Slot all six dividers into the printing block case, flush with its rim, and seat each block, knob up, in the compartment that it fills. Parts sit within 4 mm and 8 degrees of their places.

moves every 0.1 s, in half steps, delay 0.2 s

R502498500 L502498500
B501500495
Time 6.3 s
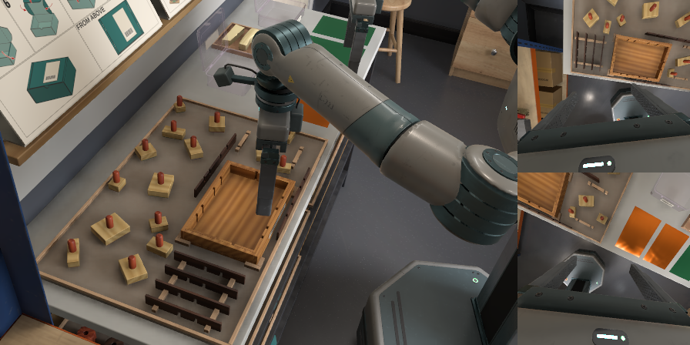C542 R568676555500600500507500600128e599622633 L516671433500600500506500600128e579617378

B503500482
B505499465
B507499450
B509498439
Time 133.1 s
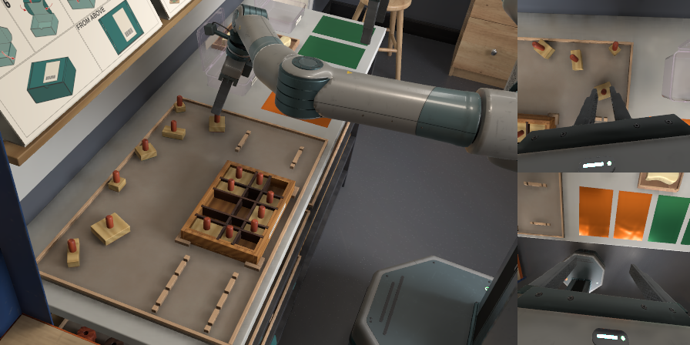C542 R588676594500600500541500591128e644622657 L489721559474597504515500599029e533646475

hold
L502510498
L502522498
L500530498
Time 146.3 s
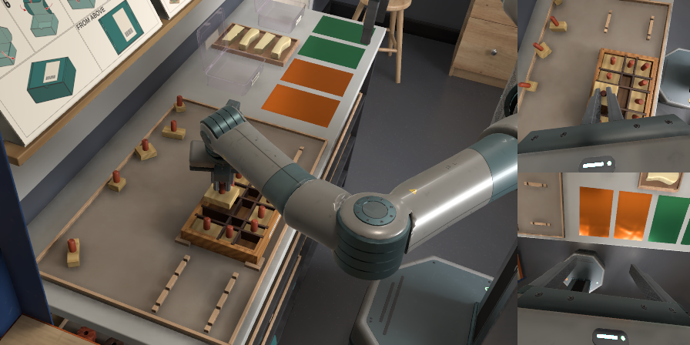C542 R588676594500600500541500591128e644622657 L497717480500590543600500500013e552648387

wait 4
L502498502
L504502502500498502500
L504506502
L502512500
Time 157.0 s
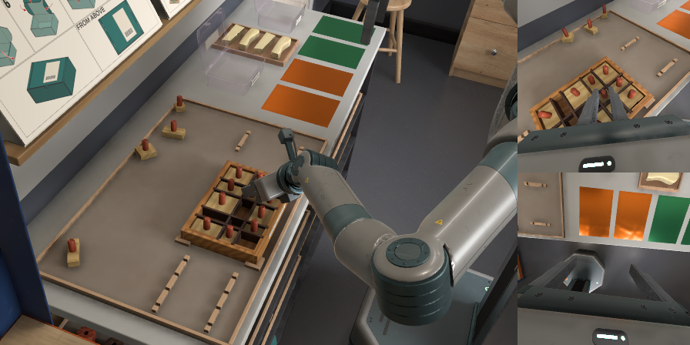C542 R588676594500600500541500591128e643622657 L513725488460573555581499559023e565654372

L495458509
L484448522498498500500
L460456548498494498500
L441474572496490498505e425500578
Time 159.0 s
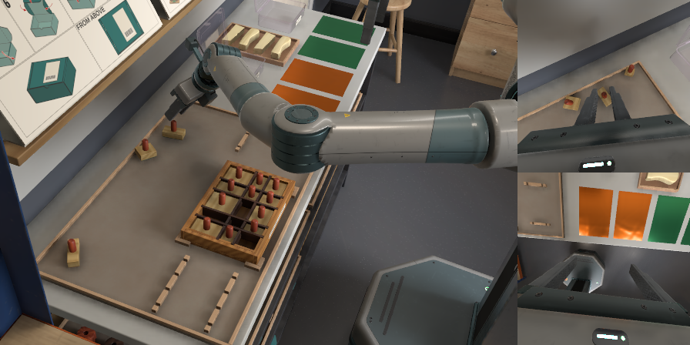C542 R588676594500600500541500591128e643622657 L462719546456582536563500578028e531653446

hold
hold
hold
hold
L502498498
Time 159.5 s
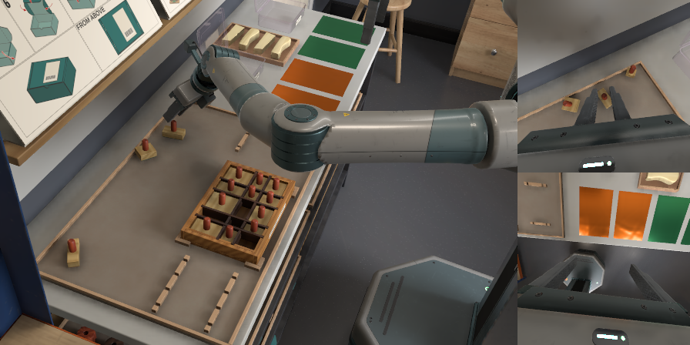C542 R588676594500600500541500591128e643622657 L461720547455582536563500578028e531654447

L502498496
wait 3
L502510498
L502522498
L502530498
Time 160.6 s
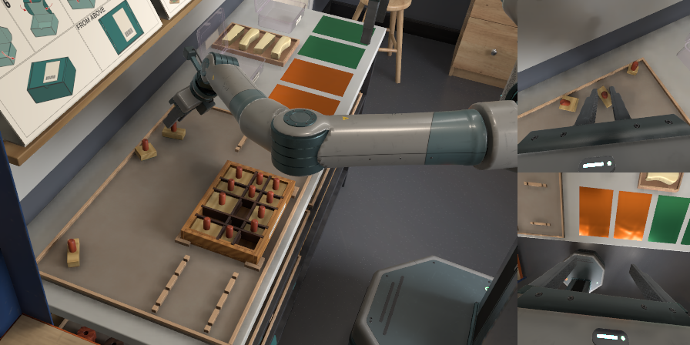C542 R588676594500600500541500591128e643622657 L461725546455582536563500578028e531657447

hold
hold
L502498500500500500471
hold
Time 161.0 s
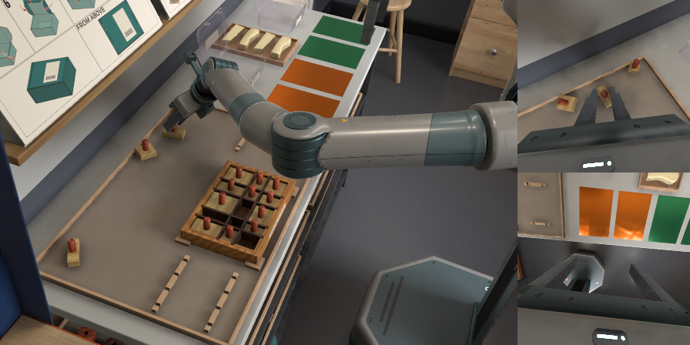C542 R588676594500600500541500591128e643622657 L461727546455582536563500578028e531658448

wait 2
L502496498
L502486498
L502472498
L504446496500504500500
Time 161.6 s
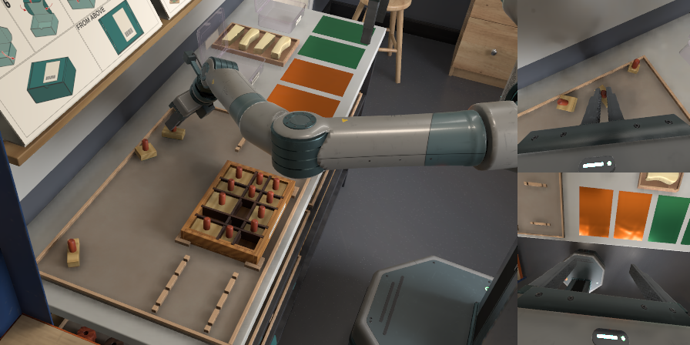C542 R588676594500600500541500591128e643622657 L461727546455582536563500578013e531658448

L509426489500512500500e498460480
L525416467500532500500
L543422442500552500500
L560448414500566500500
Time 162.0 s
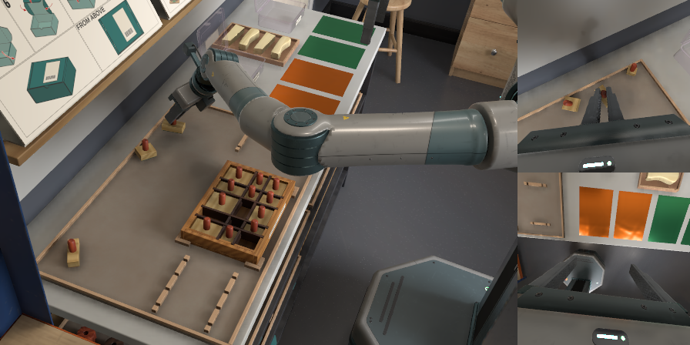C542 R588676594500600500541500591128e643622657 L461721546456582537564500577013e531654445

L571476399500572500500
L576494392500572498500
L578500392500572498500
L578500394500572498500
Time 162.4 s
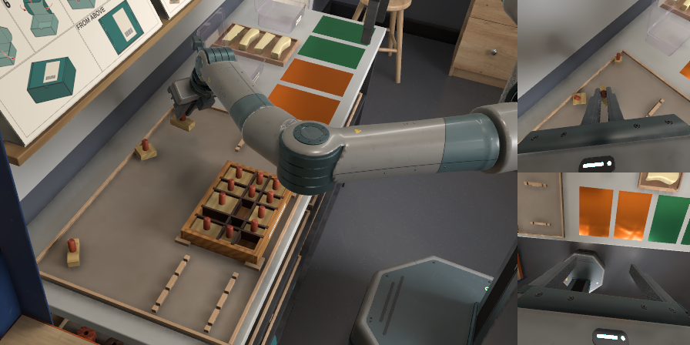C542 R588676594500600500541500591128e644622657 L470709533471582550587501549013e534650426

L578500394500574500500e531512427
L578500392500574500500
L578498392500574498500
L580498392500572498500
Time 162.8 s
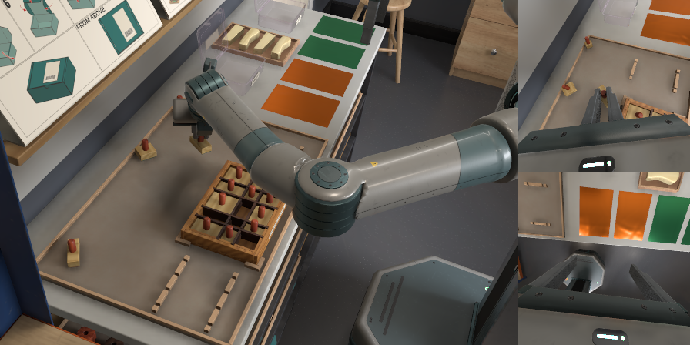C542 R588676594500600500541500591128e644622657 L483709513496582557600501507013e540653408

L580500392500572498500
L580502392500572498500e517502472
L576504394500572498500e512498481
L566520411498564498500
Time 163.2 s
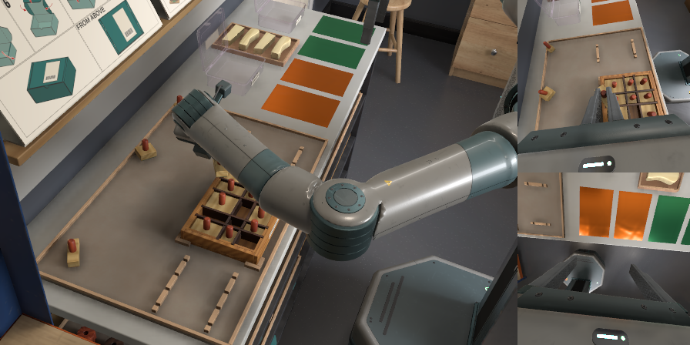C542 R588676594500600500541500591128e643623657 L497709494520582554593501463013e545654399

L552538431498552500500
L532542459498532500500
L514534481
L506520495
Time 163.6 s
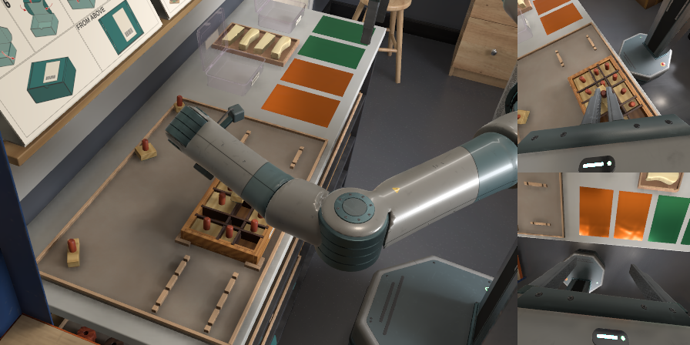C542 R588676594500600500541500591128e643622657 L508712477540582541572501430013e547655395

L504508500500502500500
hold
L502498500
hold
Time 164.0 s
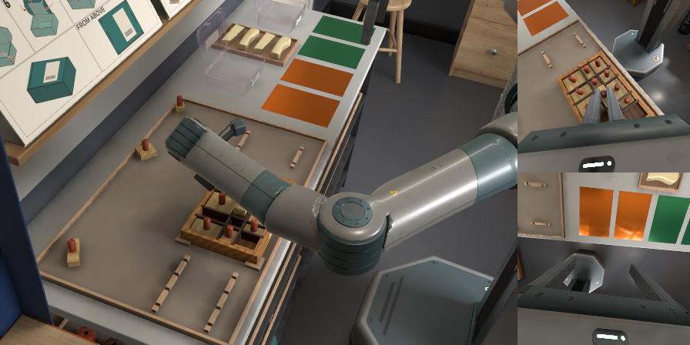C542 R588676594500600500541500591128e643622657 L510717475542582539567500426013e547657395

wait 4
L502498502
hold
hold
L504498504
L506500503500502498500
L504506504
L504512502
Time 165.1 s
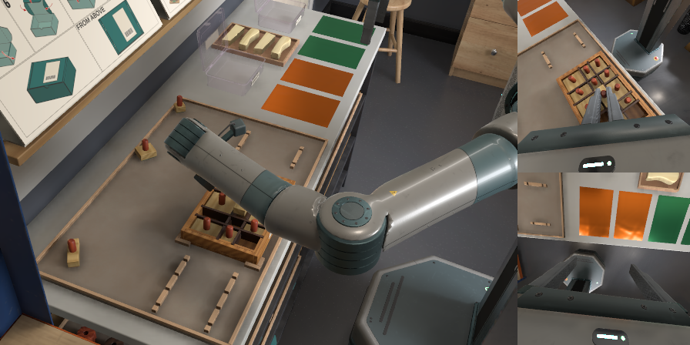C542 R588676594500600500541500591128e643622657 L510717475542582538567500426013e547657395

L502518502
L502522500
L502526500
L502526500
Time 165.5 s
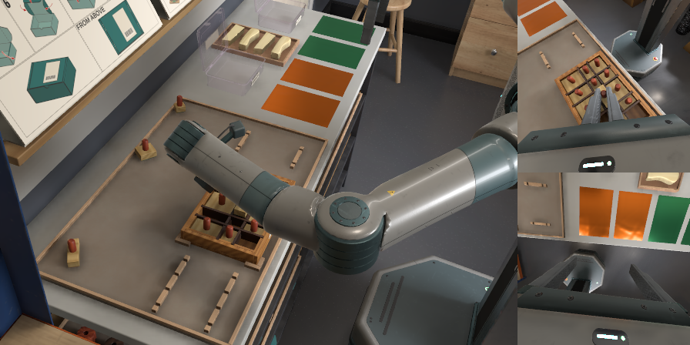C542 R588676594500600500541500591128e643622657 L510719476544582538566500425013e547658396

L502520500
L502512500
hold
L502500502
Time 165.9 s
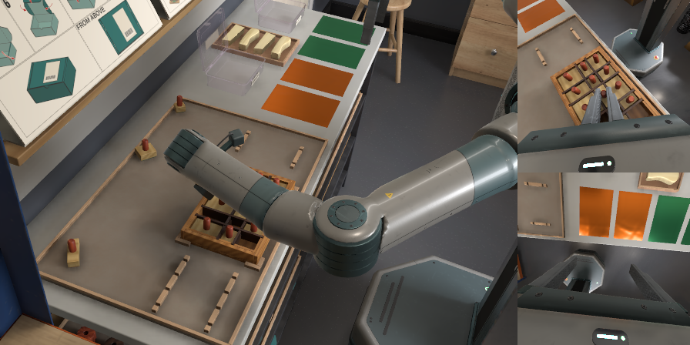C542 R588676594500600500541500591128e643622657 L510724476544581538566500425013e547660397

hold
hold
L502500502498500500510
hold
hold
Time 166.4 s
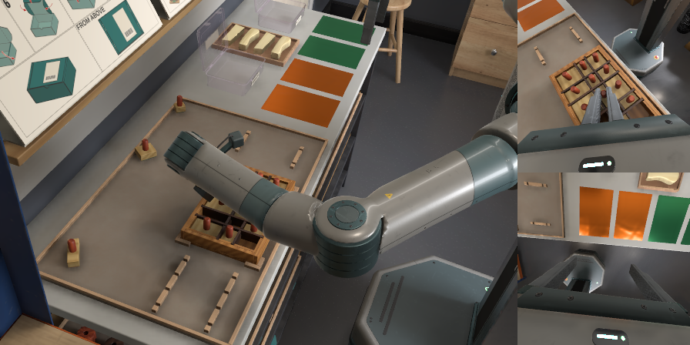C542 R588676594500600500541500591128e643622657 L510725476544581538566499425013e547661397

hold
L504490500
L504480500
L494464497500494502500
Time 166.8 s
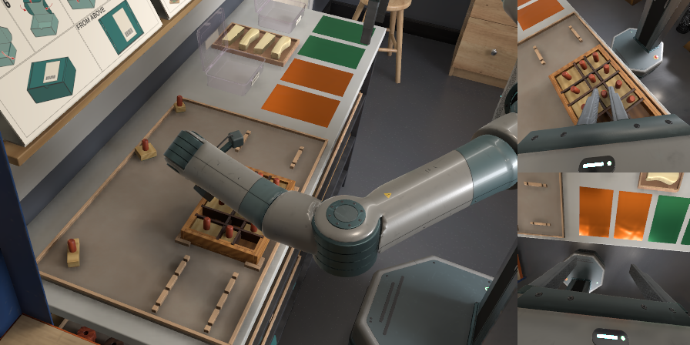C542 R588676594500600500541500591128e643622657 L510725476544582537566499425023e546661397

L479450492500484502500e503476490
L452452480500468500500e505478487
L421468467502448500500e510482481
L397486458502432500505
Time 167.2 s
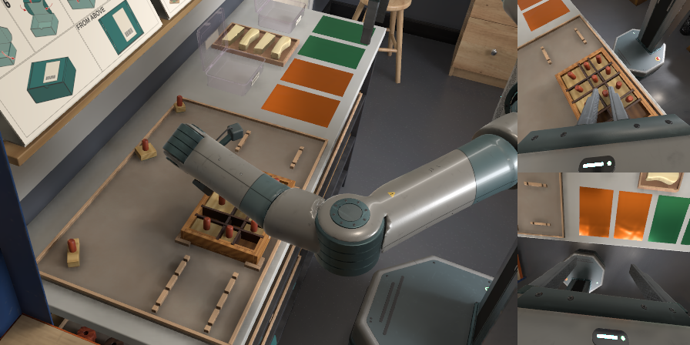C542 R588676594500600500541500591128e643622657 L508719475541582540570499429023e547658396

L385494453500424500500
L383496453500422500500
L383498455500422502500
L385498455500422502500
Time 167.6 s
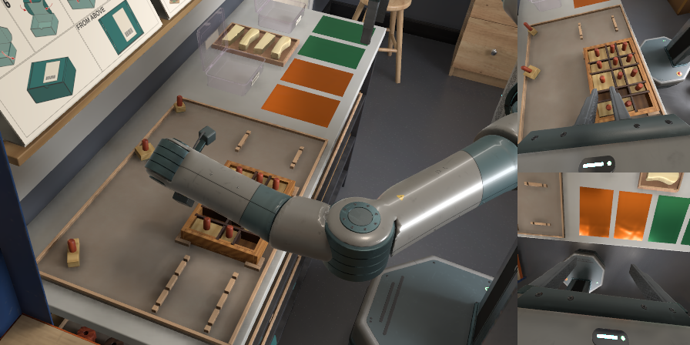C542 R588676594500600500541500591128e643622657 L489716467522582553593499463028e549656392

L383498455498422502500e502496498
L383496455498424502500e498494504
L383496455498424502500e493490511
L383496455500422502500e488494517
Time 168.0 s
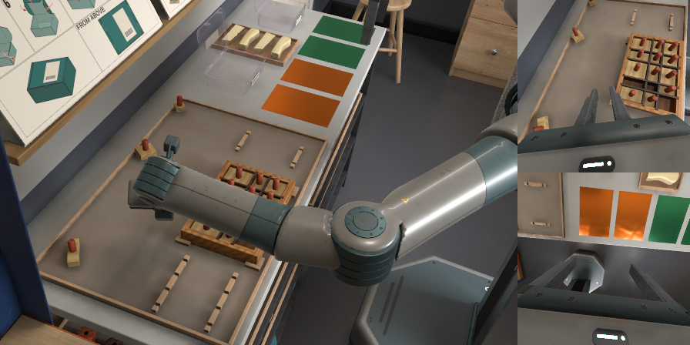C542 R588676594500600500541500591128e643622657 L468717459495582557599499511028e551656389

L383498455500422502500e479492528
L383498455498422502500
L383496455498422502500
L390498458498426502500
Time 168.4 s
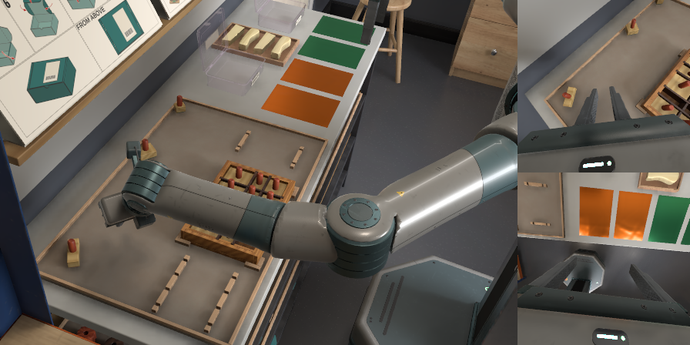C542 R588676594500600500541500591128e643622657 L446717451469582549583499555028e549654392

L400504461498432502500
L421510471498446502500
L450516483498464502500
L477514492498480502500
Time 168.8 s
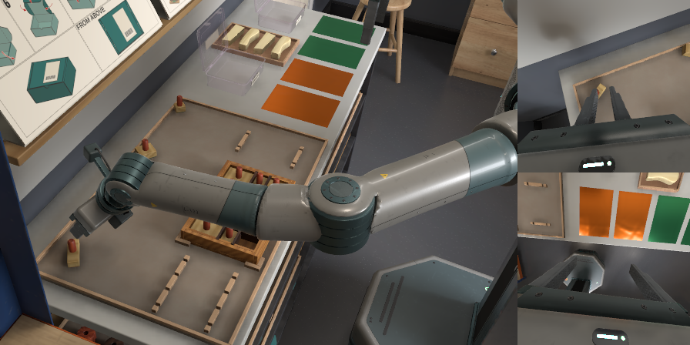C542 R588676594500600500541500591128e643622657 L427717443452582530552499586028e543653402

L494510497
hold
hold
hold
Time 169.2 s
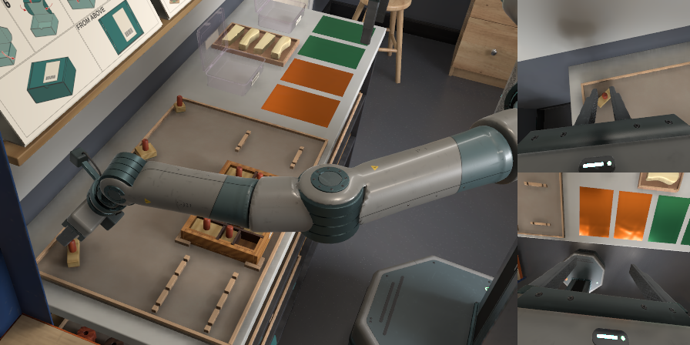C542 R588676594500600500541500591128e643622657 L421720442448582524541499591028e540654408

hold
hold
L504496502
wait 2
L504508502
L504520502500498500500
L504528502
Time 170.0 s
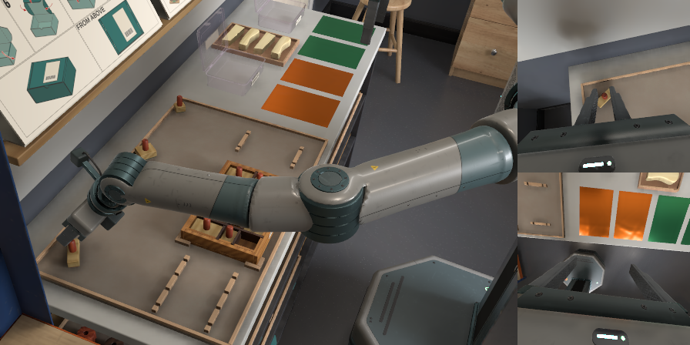C542 R588676594500600500541500591128e643622657 L421720442448582523541500591028e540654408

L504528500
L504522500
L504512502
hold
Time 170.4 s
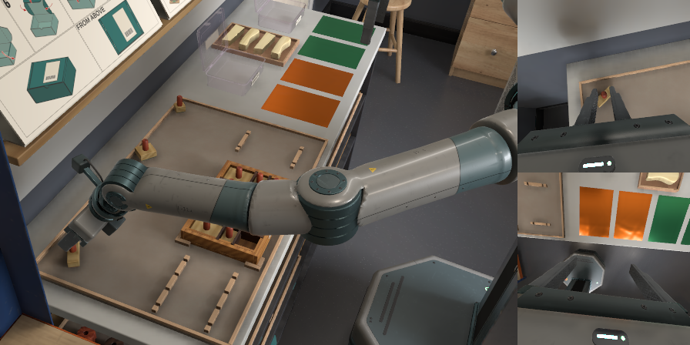C542 R588676594500600500541500591128e643622657 L422725442448582523540500592028e540657409

hold
hold
L502496500500500500471
hold
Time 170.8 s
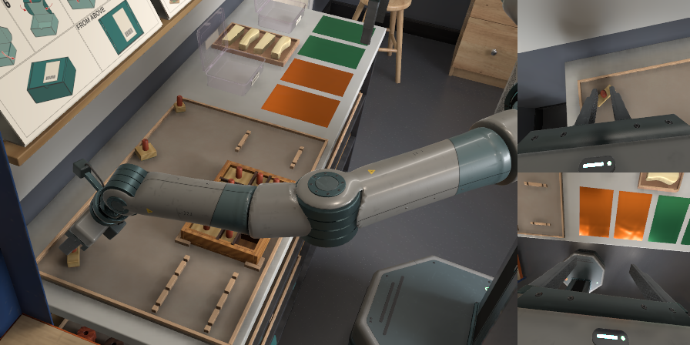C542 R588676594500600500541500591128e643622657 L422727442447582523540500592028e540658409

hold
L504496502
L504494502
L504486502
L504470500
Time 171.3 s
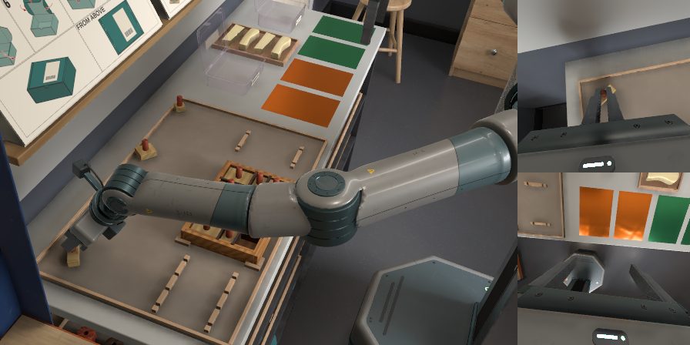C542 R588676594500600500541500591128e643622657 L422727442448582523540500592013e540658409

L508444501e501468492
L515420505500496500500
L535412513500484500500
L558418523500472500500
